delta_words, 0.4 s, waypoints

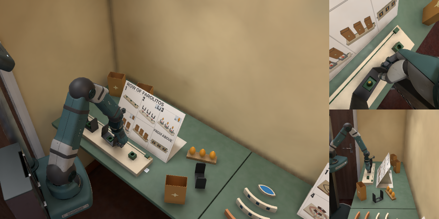R -233 1368 1134, -47 80 38, 62 60 -51, 4, tips 14 39 124, 24 58 125, 6 59 125. Base. Camera 1451, 2 70 71, 100 -2 0

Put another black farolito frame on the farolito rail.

R right 4 down 5 near 2 tipaway 0 close 4t500502500i500497500m500496499 B500500500
